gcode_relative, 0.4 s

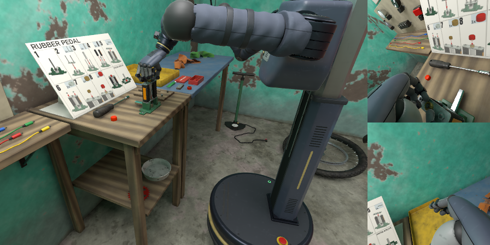R 511 -287 1089, 65 50 -57, 64 -76 7, 96, tips 15 -12 123, 21 106 124, 4 106 125, -13 107 122, -28 104 102. L 569 74 916, 0 0 -100, -70 -72 0, 7, tips 17 -31 107, 18 -62 108, 7 -43 69, -9 -40 61, -22 -40 56. Base. Camera 271 870 1190, 16 -86 -48, -98 -20 3

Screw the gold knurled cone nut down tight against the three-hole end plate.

T2 G91 G1 X-0.3 Y-0.4 Z-0.1 A-0.3 B0.0 C1.7 S4.1
T2 M100 (index) 0.2 3.6 0.0
T2 M100 (middle) -1.0 0.6 5.0
T2 M100 (ring) -0.9 -0.1 5.3
T2 M100 (little) 0.0 0.4 3.8
